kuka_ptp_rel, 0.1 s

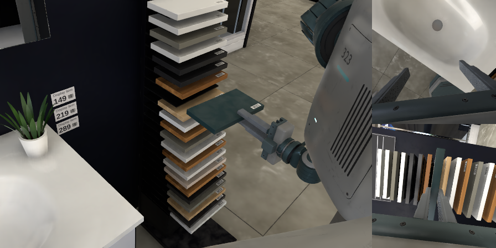R joints -52 28 -35 134 -100 -98 -168, 162 -399 780, 60 -80 -1, -1 1 -100, 18. L joints 93 21 -84 73 91 -98 52, 713 119 960, 0 0 -100, 0 -100 0, 128. Torso joints 631. Camera 413 390 1343, -8 -79 -61, -99 2 10

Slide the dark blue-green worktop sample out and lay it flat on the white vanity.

R: PTP_REL {A1 0.82, A2 0.49, A3 -1.95, A4 0.37, A5 -1.27, A6 2.39, A7 -1.14}
R: GRIP(0.1)
